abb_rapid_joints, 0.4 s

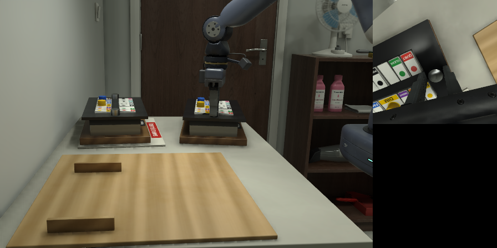R joints 29 42 86 0 52 167, 470 -227 95, 0 0 -100, 28 96 0, 34. Torso joints 504. Base. Camera 664 823 308, -11 -97 -23, -99 10 2
MoveAbsJ [29.2,42.0,86.0,0.4,51.8,166.8], vmax, fine, tool0;
g_MoveTo 33.6;
Set_torso [503.6];
Set_base [0.0,0.0,0.0];

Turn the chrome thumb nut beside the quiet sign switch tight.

MoveAbsJ [29.1,42.0,85.9,0.4,52.1,148.3], vmax, fine, tool0;
Set_base [-0.1,0.1,0.0];
